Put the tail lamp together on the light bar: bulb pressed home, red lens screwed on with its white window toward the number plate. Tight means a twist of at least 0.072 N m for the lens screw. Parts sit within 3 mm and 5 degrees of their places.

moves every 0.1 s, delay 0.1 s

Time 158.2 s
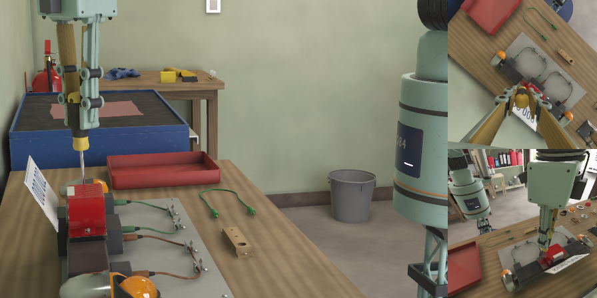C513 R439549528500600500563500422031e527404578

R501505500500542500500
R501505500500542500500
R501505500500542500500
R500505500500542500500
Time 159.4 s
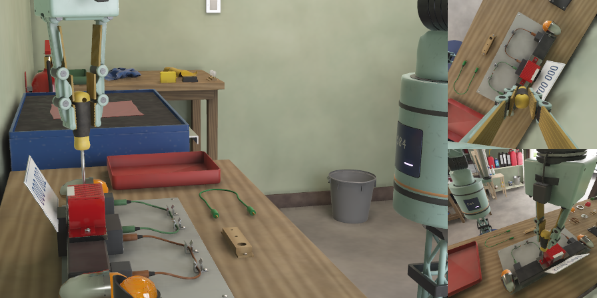C513 R439549527500600500410500457031e527404578

R500505500500520500500
hold
hold
hold
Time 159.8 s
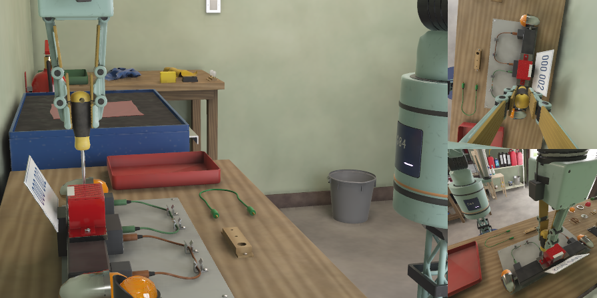C513 R439549527501600500402501478031e527405578

R500503500
R501500500
R503496499500500500500
R507492498501497500500
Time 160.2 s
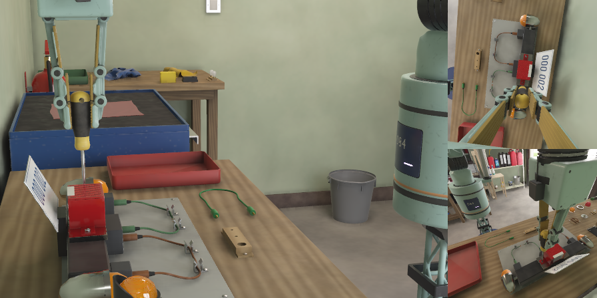C513 R439549527500600500402500478031e527404578

R516489494504491498500
R524492491506484496500
R533496488508477495500
R540498485510472495500
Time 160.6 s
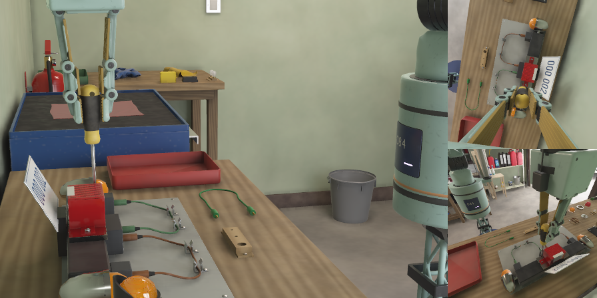C513 R447546525502600505408504462031e532402573

R544499484511469494500
R545500483511469493500
R545500484511469492500
R545500484512468491500
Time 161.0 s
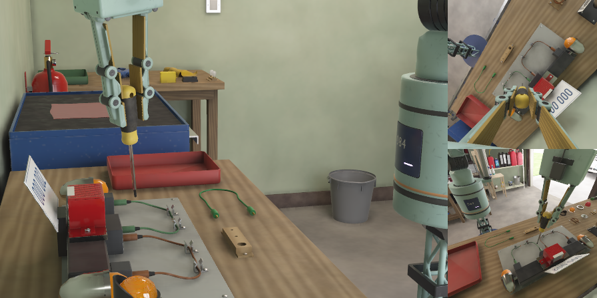C513 R465546518504598521434518427031e541401562

R545499483512468491500
R545500483513469490500
R545500484513470490500
R545501483513470490500
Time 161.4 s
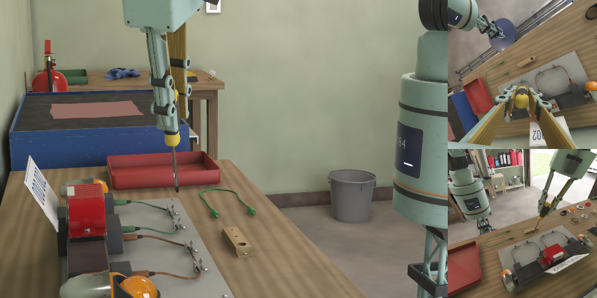C513 R484545511502592539476538411031e552403548

R546500483514470489500
R545500483515470489500
R544500484515471489500
R545501484516471488500
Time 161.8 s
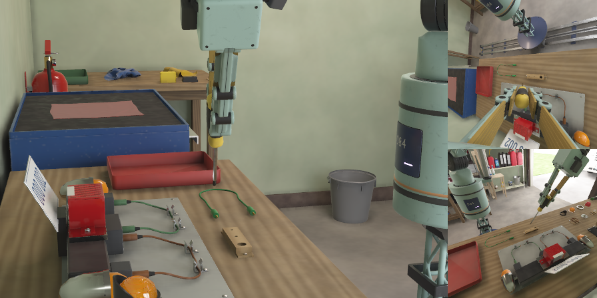C513 R503545504494583555523555420031e565407534

R543506484517471488500
R540512485519472488500
R537522486522473487500
R534533487524473486500
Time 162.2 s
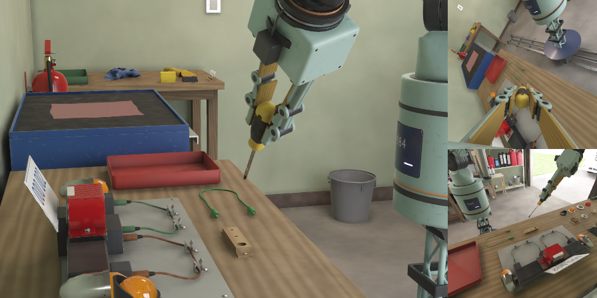C513 R521549497480570569562563454031e579417518

R530542489525474485500
R528545490526475485500
R527546490526477486500
R527546490526478487500
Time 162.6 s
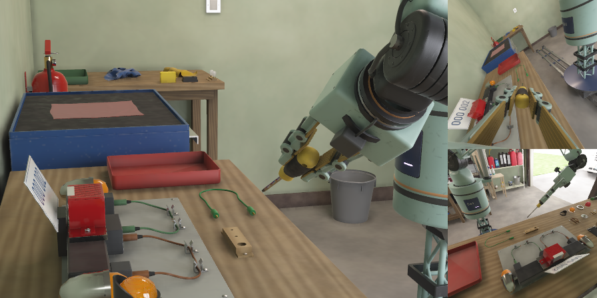C513 R533566492465548581584554504031e591444499

R525545491526479487500
R524545492526481487500
R520543495525484488500
R514541499524487490500
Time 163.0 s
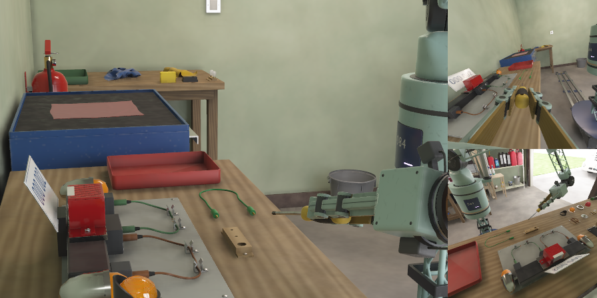C513 R544585488449524583585527545031e604473486

R506535502520490492500
R500529504515494494500
R498520504508497496500
R498514503503498498500
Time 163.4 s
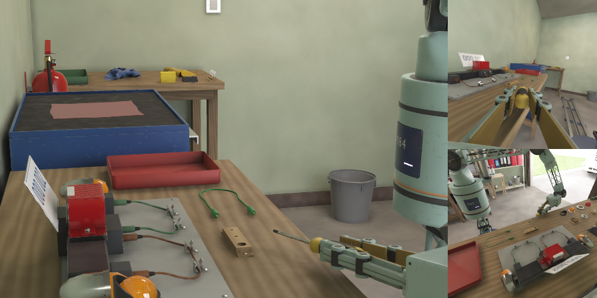C513 R547599489441507580581503559031e608493483

R499508502501499499500
R499505501
R499503500
hold
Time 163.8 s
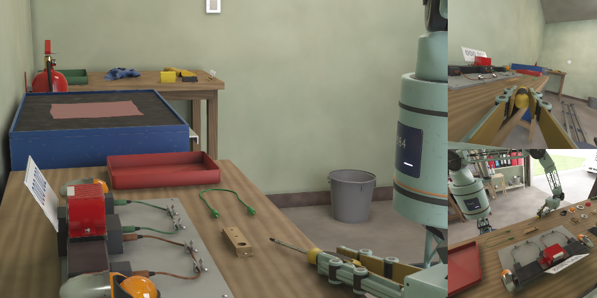C513 R546602490440507580580501560031e608496483

hold
R500500500
hold
R500500500500501500500
hold
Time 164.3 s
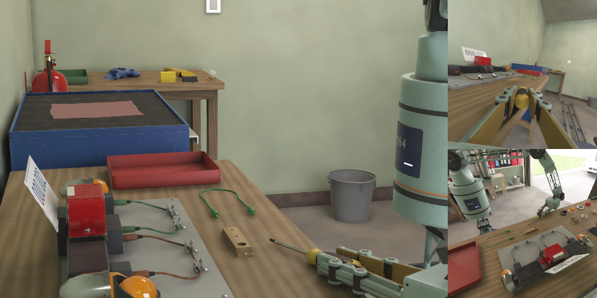C513 R546602490440507580580501560031e608496483

R500500500500500500520
hold
R500500500
hold
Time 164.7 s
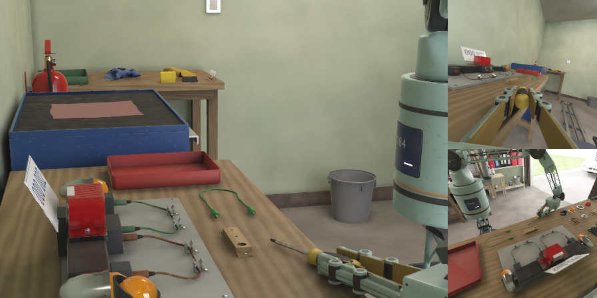C513 R546602490440507580580501560039e608496483

hold
hold
hold
R501498498
R503496495500499500500
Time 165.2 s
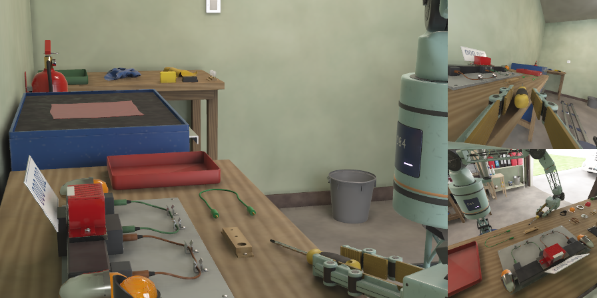C513 R546602489440507580580501560052e608496483

R507490491
R510484488
R512476485
R513469482
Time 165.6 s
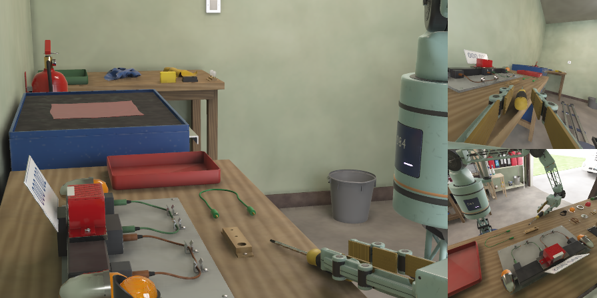C513 R550595484439507579580501561052e612491482

R515462481501500500500
R515458480
R515458481
R514460482
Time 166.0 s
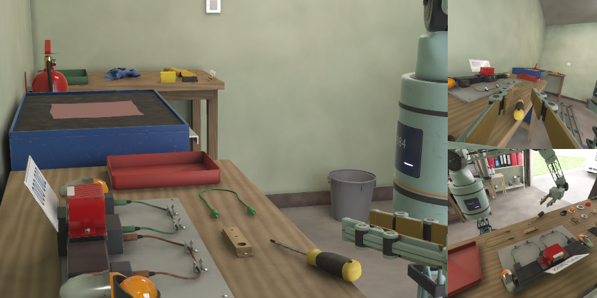C513 R556578476439508579579500561052e617480483

R511469486500501501500
R507479490
R503490496
hold
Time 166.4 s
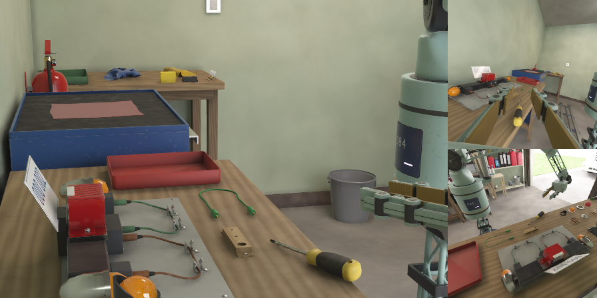C513 R560569472440508579580501560052e620474484

R500500500
hold
hold
hold
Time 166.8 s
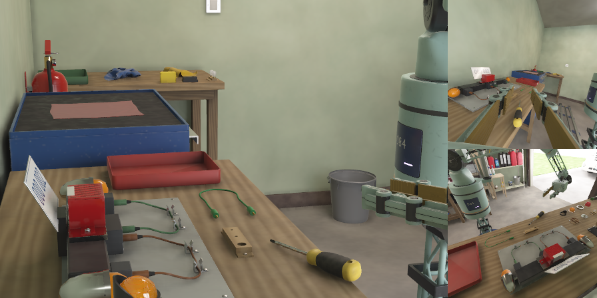C513 R560568471440507580580501560052e620475483

hold
hold
hold
hold
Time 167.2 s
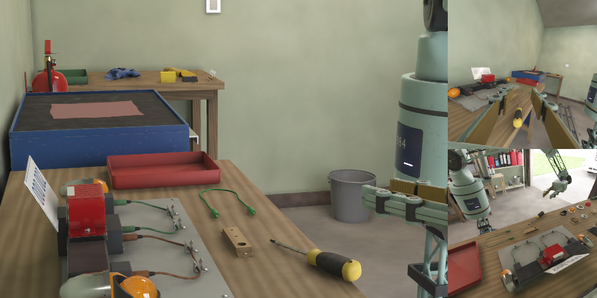C513 R560569472440507580580501560052e620475483

hold
hold
hold
hold
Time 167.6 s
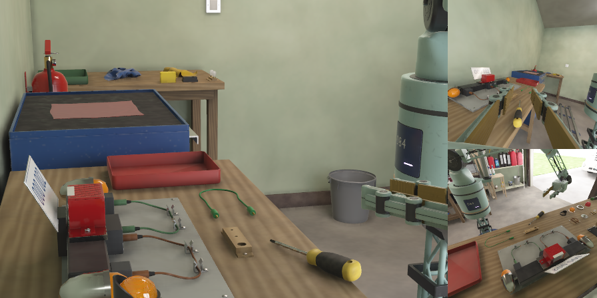C513 R560569472440507580580501560052e620475483

done
